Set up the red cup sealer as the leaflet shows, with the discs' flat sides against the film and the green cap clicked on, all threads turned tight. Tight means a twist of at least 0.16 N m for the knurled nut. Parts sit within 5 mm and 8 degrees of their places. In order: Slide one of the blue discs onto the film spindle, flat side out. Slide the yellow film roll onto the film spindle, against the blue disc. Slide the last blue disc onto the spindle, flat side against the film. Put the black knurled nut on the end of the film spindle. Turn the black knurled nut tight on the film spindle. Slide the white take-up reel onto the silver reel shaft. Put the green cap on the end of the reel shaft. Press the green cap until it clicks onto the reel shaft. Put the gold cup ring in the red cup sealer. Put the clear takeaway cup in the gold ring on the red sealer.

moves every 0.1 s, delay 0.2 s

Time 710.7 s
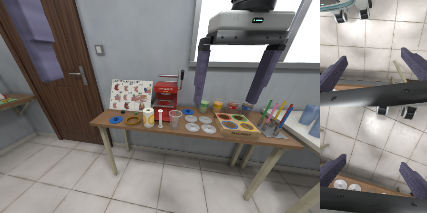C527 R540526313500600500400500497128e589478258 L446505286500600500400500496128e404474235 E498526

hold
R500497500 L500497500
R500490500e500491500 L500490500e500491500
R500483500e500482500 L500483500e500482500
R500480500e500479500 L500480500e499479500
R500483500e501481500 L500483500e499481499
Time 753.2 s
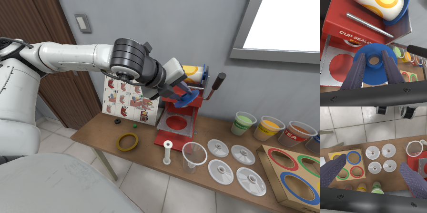C538 R583522274500600500417500556128e590474202 L519550345561561551573431495039e404519321 E534537

L464482532490495488500
L467485535489495488500
L472489539489495488500
L478494542489495488500
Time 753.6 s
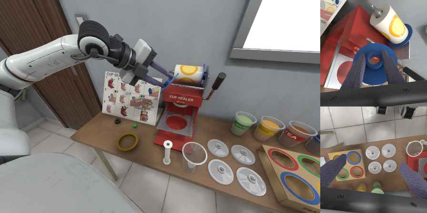C538 R583522274500600500417500556128e590474202 L502541361569556546557419514039e389531310 E534537

L486500545488495488500
L494505546488495488500
L503509545487496488500
L510512542487496488500
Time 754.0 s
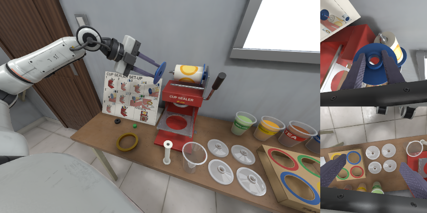C538 R583522274500600500417500556128e590473201 L497542381576550540539414533039e388533310 E534537

L516513536488495488500e518492517
L520512528489495489500e518492516
L518507516491496492500
L513504505494497495500
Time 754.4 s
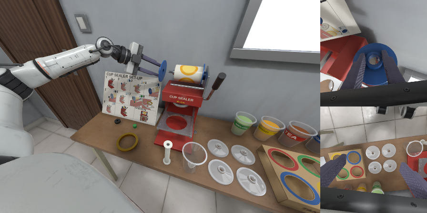C538 R583522274500600500417500556128e590473201 L503547395582544537523416549039e396530317 E534537

L507501499
hold
hold
hold
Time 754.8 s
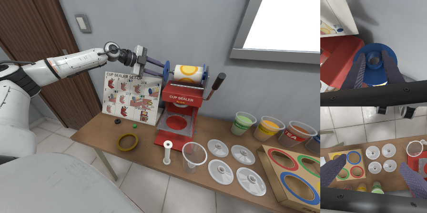C538 R583522274500600500417500556128e590474202 L506548396583542537518418554039e398530319 E534537

L505500498499500499500
L510500496
L512500495
L513500495
L513500496
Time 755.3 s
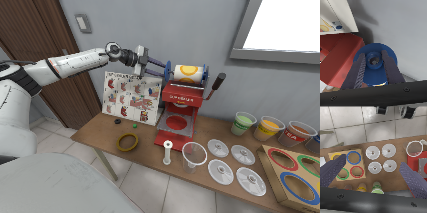C538 R583522274500600500417500556128e590474201 L509548395583542536517418555039e399529320 E534537

L513499496
L512499496
L511500496
L506500498
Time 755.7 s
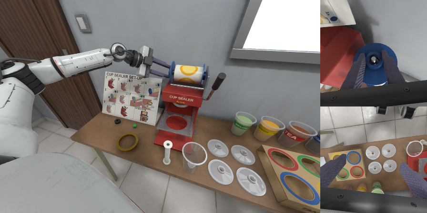C538 R583522274500600500417500556128e590474201 L515548393583542536518418555039e402528321 E534537

hold
hold
L501500500500500500513
hold
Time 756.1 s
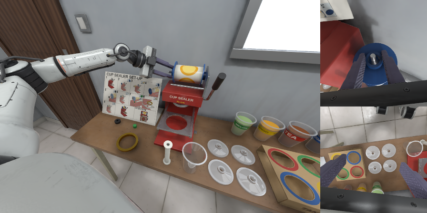C538 R583522274500600500417500556128e590474201 L517548393583542536518418555039e402527322 E534537

hold
hold
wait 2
L495498498
L487494494
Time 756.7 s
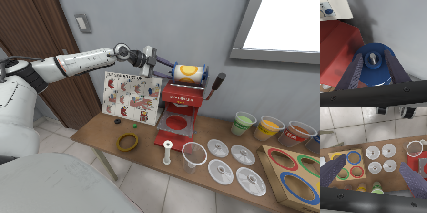C538 R583522274500600500417500556128e590474202 L517548393583542536518418555052e402527322 E534537

L476493491500500504500
L464498488500501511500
L456507487500503516500
L452518488499504517500
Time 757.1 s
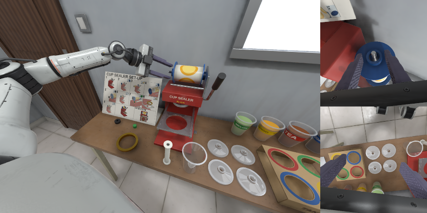C538 R583522274500600500417500556128e590474202 L507546389580548536524420555052e396528317 E534537

L451526490498503517500
L453532492499503517500
L455535493499504518510
L456538493499503518500
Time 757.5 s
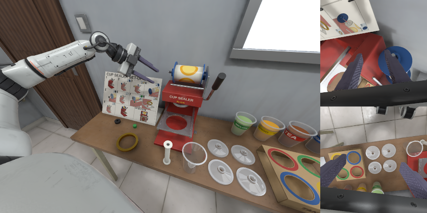C538 R583522274500600500417500556128e590474202 L486556384567568532546429554052e390532312 E534537

L458540494499503518500
L460541494499504518500
L462542494499504518500
L463543495500503518500
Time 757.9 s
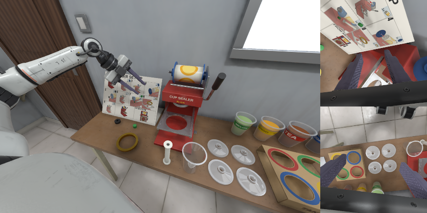C538 R583522274500600500417500556128e590474202 L467574381547584528566445551062e387535308 E534537

L463542496500503518500
L463542495500503518500
L464543495500504518500
L464543496500504519500
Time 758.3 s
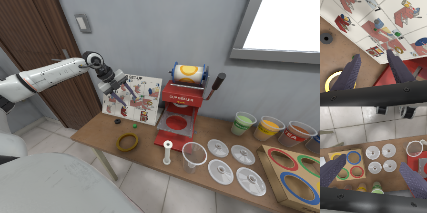C538 R583522274500600500417500556128e590474201 L452590379527593526580463548062e385537305 E534537

L465542497500503518500
L466540497500503517500
L472534497500503515500
L482525499500502511500
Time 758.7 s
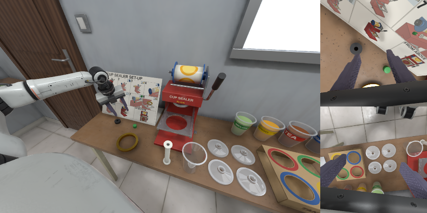C538 R583522274500600500417500556128e590474201 L436609378502597525589487543062e384538305 E534537

L491516500500501506500
L497506500
hold
hold
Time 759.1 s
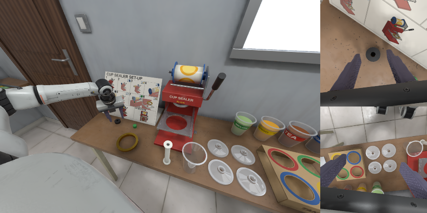C538 R583522274500600500417500556128e590474201 L429619377489596525591500541062e386538307 E534537

L500500500
L500503500
L500509501500500501500
L500513502
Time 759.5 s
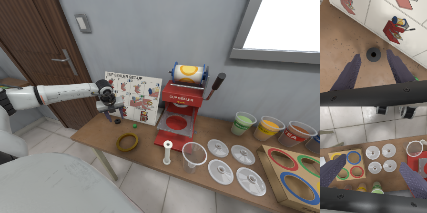C538 R583522274500600500417500556128e590474202 L429620377490596525591499541062e386538307 E534537

L499514502
L499510501
L500504500
hold
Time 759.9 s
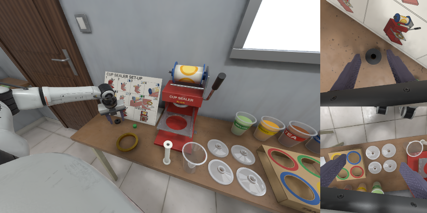C538 R583522274500600500417500556128e590474201 L429625378489596525591500541062e387538308 E534537

hold
L500500500500500500466
hold
hold
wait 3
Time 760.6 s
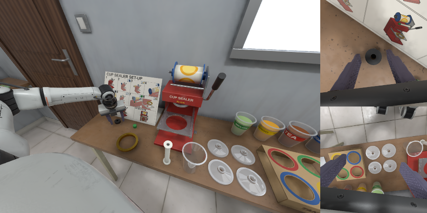C538 R583522274500600500417500556128e590474202 L429625378489596525591500541037e387538308 E534537

hold
hold
L502493500500500498500
L505485501498499495500
L511479503496499491500
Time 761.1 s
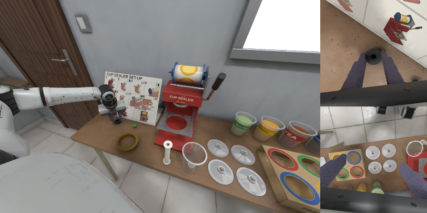C538 R583522274500600500417500556128e590474201 L429623378491597524591498541036e387538308 E534537

L518475504494498487500
L523473505493498485500
L525472506493498484500
L527471507493498484500
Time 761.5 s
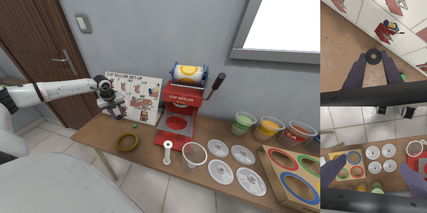C538 R583522274500600500417500556128e590474202 L436613379507598517589486544036e387538308 E534537

L528470507493498484500
L529470507493498484500
L530469508493498484500
L532468508493498484500
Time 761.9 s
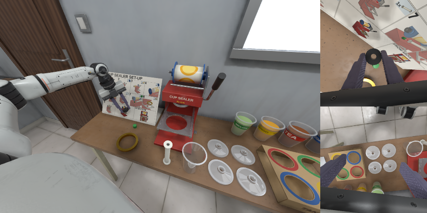C538 R583522274500600500417500556128e590474202 L449600382531595506582470549036e391536313 E534537

L534467508492498484500
L535467508493498484500
L535467508493498484500e518492514
L535468507493498484500
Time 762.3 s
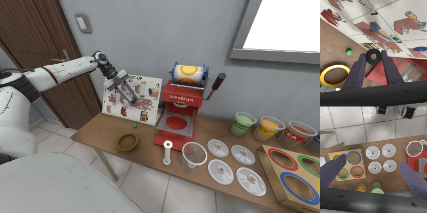C538 R583522274500600500417500556128e590474201 L464585386553585497571457555036e398534319 E534537

L534468507493498484500
L533470507493498484500
L533470507493498484500
L533470507493498484500
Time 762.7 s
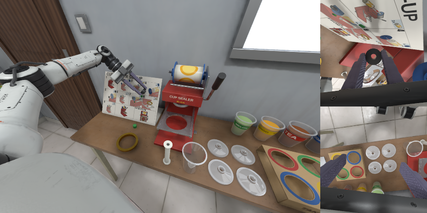C538 R583522274500600500417500556128e590474201 L481569390575566490556447564036e406531325 E534537

L532471506493498484500
L531471506493498484500
L531472506493498484500
L530474506493498484500
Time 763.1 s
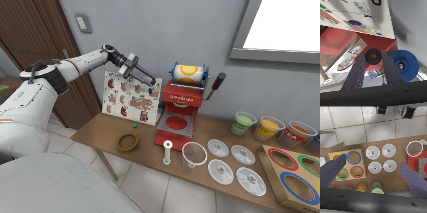C538 R583522274500600500417500556128e590474201 L495556392588544486540443571036e414532329 E534537

L527476505493498485500
L521483503495498489500
L514490501497499493500
L506495499498500496500
